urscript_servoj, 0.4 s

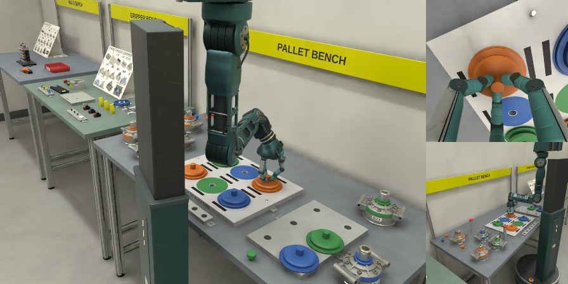R joints -42 -5 106 -38 -88 -108, 338 139 36, 0 0 -100, -84 54 0, 15, tips 0 -15 152, 14 8 151, -13 8 151. Torso joints 832. Base. Camera -353 -978 764, 35 84 -41, 93 -37 2
servoj([-0.7296, -0.0935, 1.8457, -0.6699, -1.5442, -1.8913])
rq_move(229)
set_thumb([0.000, -0.015, 0.152])
set_index([0.014, 0.008, 0.151])
set_middle([-0.013, 0.008, 0.151])
set_torso([0.832])
set_base([0.000, 0.000, 0.0000])

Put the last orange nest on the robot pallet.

servoj([-0.7284, -0.0922, 1.8474, -0.6682, -1.5464, -1.8945])
rq_move(221)
set_thumb([0.000, -0.018, 0.152])
set_index([0.017, 0.010, 0.152])
set_middle([-0.016, 0.009, 0.152])
set_base([0.000, 0.000, 0.0005])
